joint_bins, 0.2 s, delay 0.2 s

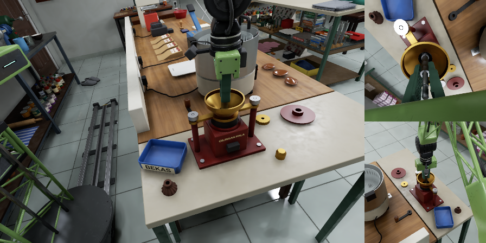R joints 3 53 104 0 24 0, 863 -47 174, 0 0 -100, 6 100 0, 16. Torso joints 875. Base. Camera 788 -480 461, -8 78 -62, 99 0 -13

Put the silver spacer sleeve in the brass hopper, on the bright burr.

128 128 128 128 128 128 77 128 128 128 128
